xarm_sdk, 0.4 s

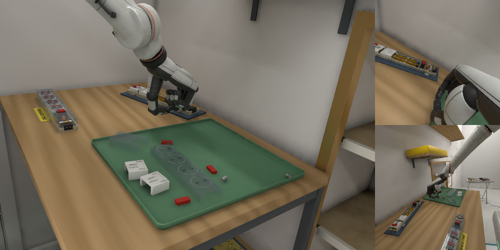R 616 -27 43, -2 17 -98, 99 10 -1, 0, tips 24 55 155, 26 78 157, 9 63 93, -14 59 83, -30 58 75. Camera 207 -762 365, 51 77 -38, 85 -53 8
arm.set_servo_cartesian([615.8, -27.3, 43.2, -179.7, -10.2, 95.9])
arm.set_gripper_position(0)
arm.move_thumb(24.3, 55.2, 154.6)
arm.move_index(26.0, 78.0, 156.8)
arm.move_middle(9.3, 62.7, 92.7)
arm.move_ring(-14.3, 59.4, 82.9)
arm.move_little(-30.4, 58.0, 75.2)

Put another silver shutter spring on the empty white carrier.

arm.set_servo_cartesian([644.6, 79.1, 49.7, -179.7, -10.2, 99.2])
arm.move_thumb(24.5, 58.9, 153.4)
arm.move_index(26.2, 75.5, 155.2)
arm.move_middle(9.2, 62.2, 93.0)
arm.move_ring(-14.4, 60.2, 82.2)
arm.move_little(-30.0, 58.0, 74.7)
